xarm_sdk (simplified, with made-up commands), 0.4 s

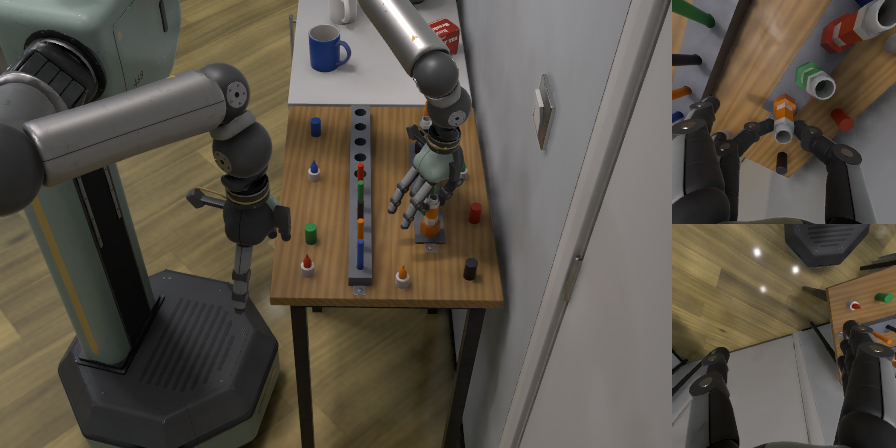R 418 -301 261, 0 0 -100, 0 100 0, 126, tips 0 -75 145, 23 74 147, 0 74 147, -23 74 147. L 637 72 89, -3 -1 -100, 72 69 -3, 18, tips 0 18 145, 23 -78 145, 0 -17 146, -23 -78 145. Base. Camera 734 -1008 1156, -18 66 -73, 97 25 -1
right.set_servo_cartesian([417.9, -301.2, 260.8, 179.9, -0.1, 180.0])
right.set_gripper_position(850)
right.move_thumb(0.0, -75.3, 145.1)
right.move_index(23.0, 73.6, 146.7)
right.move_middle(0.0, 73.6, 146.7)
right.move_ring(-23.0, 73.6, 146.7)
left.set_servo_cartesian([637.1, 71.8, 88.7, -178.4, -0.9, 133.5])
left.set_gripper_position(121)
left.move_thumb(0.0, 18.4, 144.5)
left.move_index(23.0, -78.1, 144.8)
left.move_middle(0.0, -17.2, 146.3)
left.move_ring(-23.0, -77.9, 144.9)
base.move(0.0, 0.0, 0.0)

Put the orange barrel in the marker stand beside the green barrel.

right.set_servo_cartesian([418.0, -301.1, 260.8, 180.0, -0.1, 180.0])
left.set_servo_cartesian([637.0, 72.0, 101.2, -178.3, -0.9, 133.5])
left.set_gripper_position(154)
left.move_thumb(0.0, 22.3, 144.4)
left.move_index(23.0, -79.5, 144.9)
left.move_middle(0.0, -20.4, 146.3)
left.move_ring(-23.0, -77.5, 145.0)
